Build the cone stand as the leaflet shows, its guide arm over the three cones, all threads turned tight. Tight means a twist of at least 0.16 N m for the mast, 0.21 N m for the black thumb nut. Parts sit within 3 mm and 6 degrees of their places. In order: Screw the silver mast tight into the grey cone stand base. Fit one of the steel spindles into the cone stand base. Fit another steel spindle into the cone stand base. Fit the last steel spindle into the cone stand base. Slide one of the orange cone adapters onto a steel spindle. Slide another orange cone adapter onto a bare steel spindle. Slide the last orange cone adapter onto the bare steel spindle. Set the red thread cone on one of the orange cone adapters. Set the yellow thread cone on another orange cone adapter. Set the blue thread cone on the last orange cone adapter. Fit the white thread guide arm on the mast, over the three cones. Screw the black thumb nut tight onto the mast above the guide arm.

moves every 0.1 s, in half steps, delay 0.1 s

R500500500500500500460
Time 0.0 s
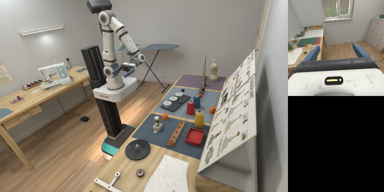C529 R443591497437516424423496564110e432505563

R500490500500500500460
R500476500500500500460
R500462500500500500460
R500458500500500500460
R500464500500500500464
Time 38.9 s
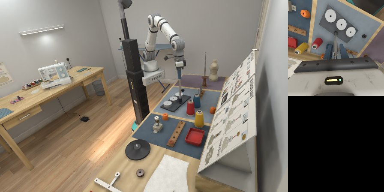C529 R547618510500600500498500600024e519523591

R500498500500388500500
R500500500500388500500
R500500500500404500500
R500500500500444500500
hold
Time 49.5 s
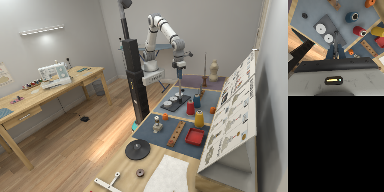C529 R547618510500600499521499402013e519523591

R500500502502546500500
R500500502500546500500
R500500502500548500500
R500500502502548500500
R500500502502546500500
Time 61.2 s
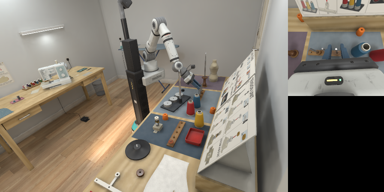C529 R586647515564571470459499409028e526531584

R504534501
R502522500
R502510500
hold
hold
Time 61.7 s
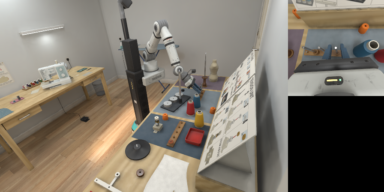C529 R587654515564571471459500409028e529536580

R500500500500500500472
hold
hold
hold
hold
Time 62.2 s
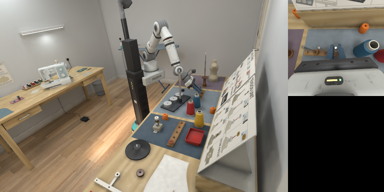C529 R587654515564571471459500409009e529536580

hold
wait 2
R500482500
R500464500
R497446503
R492442509
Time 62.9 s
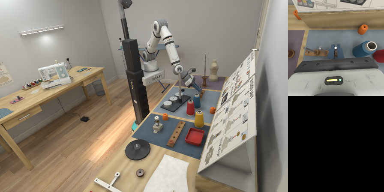C529 R587651514564571471459500409007e528534582

R477444520498504500500
R461452530498506500500
R434460539498506500500
R414468537500506502500
R400476530500506500500
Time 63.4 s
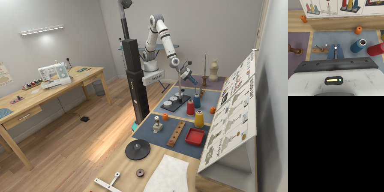C529 R579638520563570468456499410007e521523592

R394484518500506500500
R391492503502506500500
R393496493502504500500
R401502487500504500500
R411510485500504500500
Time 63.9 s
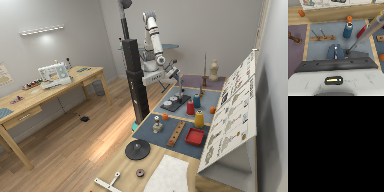C529 R553634524562571465451499413007e508517598

R431520487
R451528490
R475528493502500500500
R491520496
R498510500
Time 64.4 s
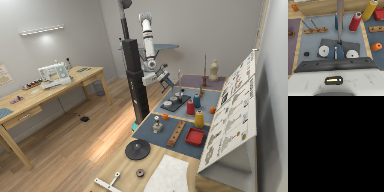C529 R537639521561571464450500414007e500520593

hold
hold
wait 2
R502514498
R505526495
R507530495
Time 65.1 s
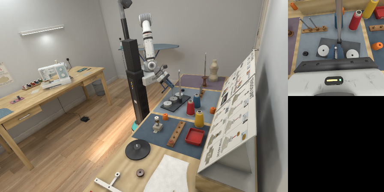C529 R537641521561571465450500414007e500521591

R505522497498500502500
R502510500
hold
hold
R500500500
R500504500
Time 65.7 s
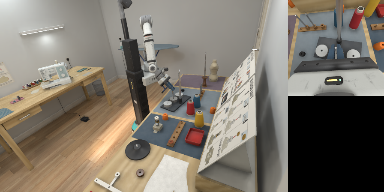C529 R538646520561571464450499414007e501524587

R500510500
R500512500
R500512500
R500510500
R500512500
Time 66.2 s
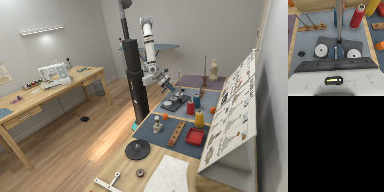C529 R538648520561571464450499414007e501525586

R500512500
R500512500
R498512500
R498510500
R500512500
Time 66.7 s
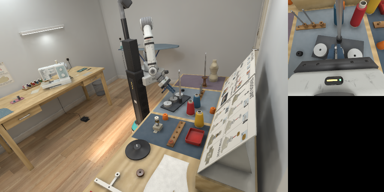C529 R538652520561571464450499414007e501527583

R500512500
R500512502
R500516500
R500500498
R500500500
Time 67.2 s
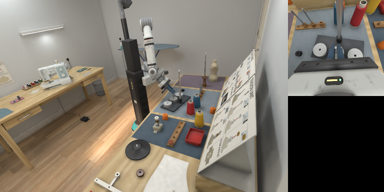C529 R538652520561570463450499413007e501528582

hold
hold
hold
hold
R500500500500500500519
hold
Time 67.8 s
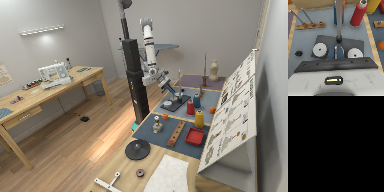C529 R538652520561571464450499414007e501527582

hold
R500500500
hold
hold
hold
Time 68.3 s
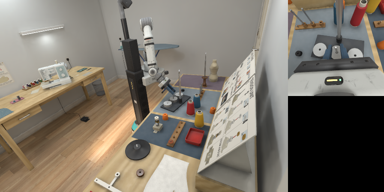C529 R538652520561571464450499414026e501528582

hold
R500482500
R502462502
R505446503
R515446507500500500503
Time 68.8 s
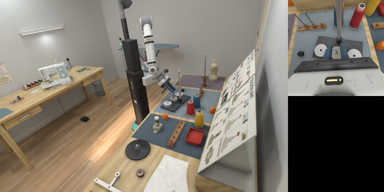C529 R538648520561571464450499414026e501525585

R540454515500498502500
R564466524
R589480531502496502500
R603490534503494505500
R611496534503494505500
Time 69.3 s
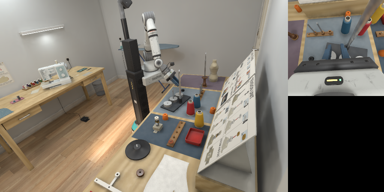C529 R552639525560572465451499413029e507519595

R614502532503494505500
R612506530503494503500
R611508528503494503500
R607510525502494502500
R598514521502496502500
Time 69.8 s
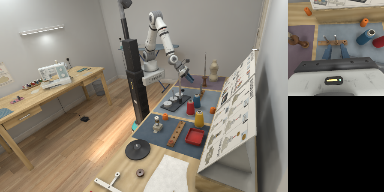C529 R581640533559575470456499410029e521519598

R581516515502496502500
R563516509
R542512505500498502500
R526508502
R512504501
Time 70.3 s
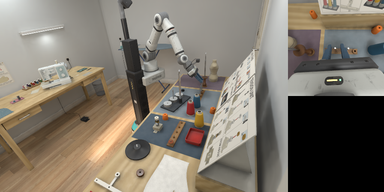C529 R598643536558577472458499409029e532523598

hold
hold
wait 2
R502516500
R502532500
R504542501502500500500
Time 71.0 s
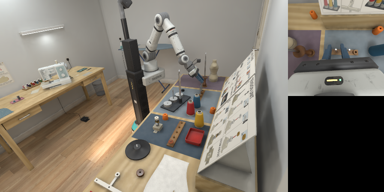C529 R599645536558576472458499409029e534524597

R504542501
R504534501
R502524500
hold
hold
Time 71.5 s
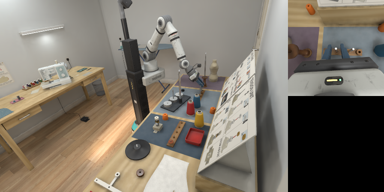C529 R600654536558577473458499409029e538530592

R500500500
R500500500500500498471
hold
hold
hold
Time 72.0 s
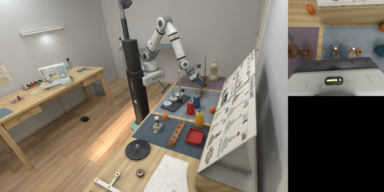C529 R600654536559576473458500409018e538530592

hold
hold
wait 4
R500482500
R500462500
R494444501498500500500
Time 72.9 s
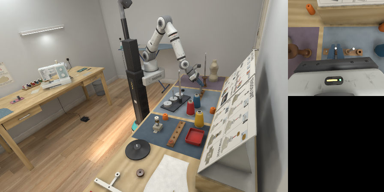C529 R600653536559576473458500409007e537529592

R485440501
R459446499498500500500
R433454500498498500500
R406464500
R392472499
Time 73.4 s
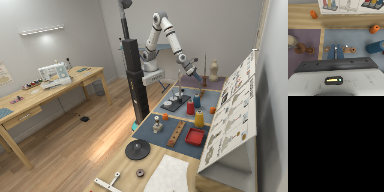C529 R592640536559576472458499409007e529521600

R384482498500498500500
R384488498
R388496499502498500500
R398502499
R416514499502498502500
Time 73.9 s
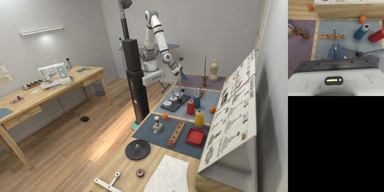C529 R564635536560575473460499408007e513515603

R439524497502498502500
R465528499
R484524499
hold
R500504500
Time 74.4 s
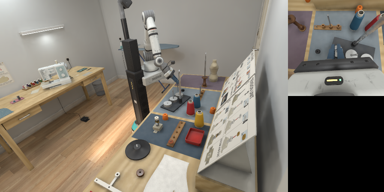C529 R550640535560576474461499408007e507516599

hold
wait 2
R504514499
R509526498
R511530496
R509522498
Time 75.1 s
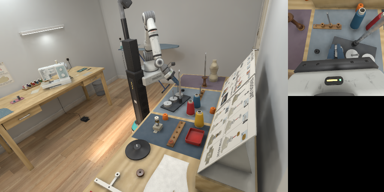C529 R551643535559576474461499408007e508518596

hold
hold
hold
R500500500
R500504500
R500510500
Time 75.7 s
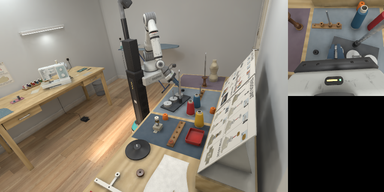C529 R552646535559576474461499408007e509520594

R500512500
R500512500
R500512500
R500512500
R500512500
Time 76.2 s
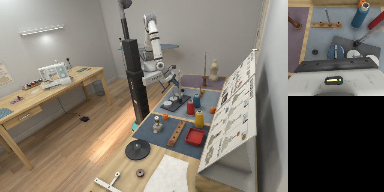C529 R552649535559576474461499408007e509521591

R500510500
R500510502
R500510500
R500512500
R500512500
